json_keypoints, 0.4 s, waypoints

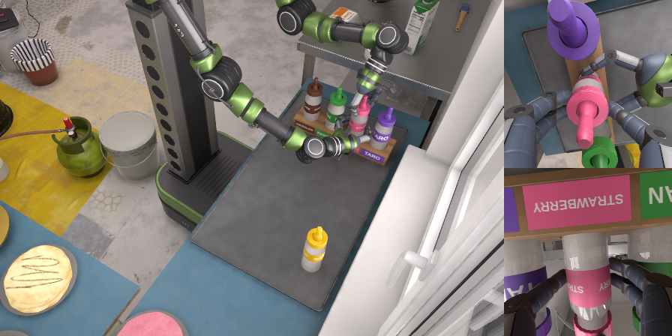R 600 100 100, -8 98 -20, -100 -8 0, 48, tips 0 -33 145, 12 33 147, -12 33 146. L 600 107 172, 1 1 -100, -20 -98 -1, 44, tips 0 31 145, 12 -29 146, -12 -30 146. Base. Camera 892 -894 1137, -36 49 -79, 81 59 -1
{"right": {"points": [609.8, -16.7, 124.3, 634.4, 103.2, 99.7, 566.3, 97.7, 99.7], "thumb": [0.0, -32.5, 144.8], "index": [11.5, 32.7, 146.5], "middle": [-11.5, 33.1, 146.4]}, "left": {"points": [598.5, 105.9, 292.2, 593.4, 75.4, 172.0, 606.2, 137.7, 172.5], "thumb": [0.0, 31.2, 144.6], "index": [11.5, -29.0, 146.2], "middle": [-11.5, -29.9, 146.4]}, "base": [0.0, 0.0, 0.000]}

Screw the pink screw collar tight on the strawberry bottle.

{"right": {"points": [610.0, -17.5, 123.7, 626.9, 101.8, 99.2, 573.7, 97.4, 99.3], "thumb": [0.0, -11.1, 139.4], "index": [11.5, 14.1, 141.9], "middle": [-11.5, 13.4, 141.5]}, "left": {"points": [599.9, 105.7, 292.4, 603.2, 70.0, 172.4, 597.3, 141.6, 172.4], "thumb": [0.0, 35.5, 144.6], "index": [11.5, -33.6, 146.2], "middle": [-11.5, -34.4, 146.4]}, "base": [0.0, 0.2, 0.000]}
